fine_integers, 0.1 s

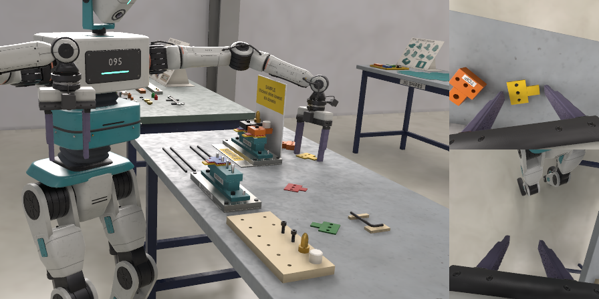R 330 -281 153, 0 0 -100, 45 90 0, 70. L 468 617 13, -1 -9 -100, 99 -13 0, 98. Base. Camera 1435 -971 546, -63 73 -28, 75 66 5
32973,-28065,15268,7188,30568,6,7019,46774,61721,1303,23147,20323,-1048,9818,0,0,0

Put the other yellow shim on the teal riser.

33006,-28022,15281,7181,30564,-6,7019,46721,61818,1104,23157,20311,-1044,5825,6,-4,-5
